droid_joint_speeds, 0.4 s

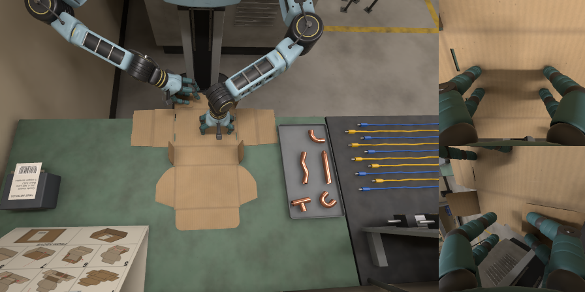R joints 56 57 -84 118 -90 43 -41, 373 -49 44, 0 68 -73, 0 -73 -68, 40, tips 19 -28 131, 19 28 131, -19 27 132, -19 -28 131. L joints 77 17 -96 77 -100 77 -29, 500 43 16, 0 0 -100, -1 -100 0, 85, tips 19 51 131, 19 -50 131, -19 -50 131, -19 51 131. Torso joints 721. Base. Camera 829 -11 795, -31 8 -95, 5 100 6

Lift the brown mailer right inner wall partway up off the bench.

[0.17, 0.48, 0.29, 0.26, 0.52, 0.32, -0.22, 0.64, 0.000, 0.000, 0.000, 0.000, 0.000, 0.000, 0.000, 0.000, -0.003, 0.000, 0.000, 0.000, 0.00, 0.00, 0.00, 0.00, 0.00, 0.00, 0.00, 0.23, 0.000, 0.000, 0.000, 0.000, -0.003, 0.002, 0.000, 0.000, 0.000, 0.000, 0.000, 0.000, -0.001, 0.000, 0.000, 0.000]
